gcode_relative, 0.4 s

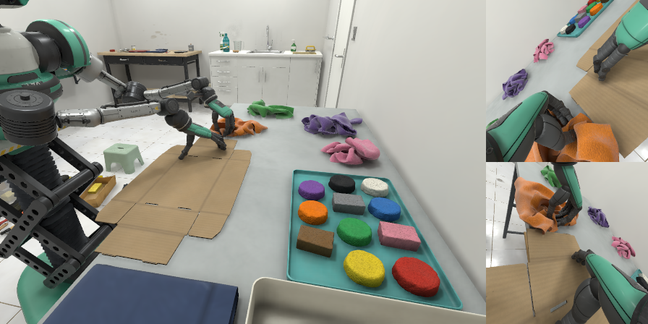R 562 164 822, 3 -1 -100, 71 71 2, 96, tips 15 -33 110, 21 124 112, 4 125 112, -13 125 109, -29 119 90. L 589 348 836, -1 0 -100, -98 21 1, 15, tips 15 -28 125, 21 -58 125, 4 -59 125, -13 -55 122, -28 -65 110. Base. Camera 879 -609 1228, -18 86 -47, 98 21 0

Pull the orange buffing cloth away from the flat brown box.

T1 M100 (thumb) -0.4 -0.1 0.0
T1 M100 (middle) -0.1 0.0 1.2
T2 G91 G1 X-0.6 Y-0.6 Z0.2 A0.0 B0.0 C0.0 S0.0
T2 M100 (thumb) 0.0 -6.4 0.2
T2 M100 (index) 0.0 6.8 0.3
T2 M100 (middle) 0.0 4.5 0.8
T2 M100 (ring) -0.1 5.5 0.3
T2 M100 (little) -0.2 7.6 0.0
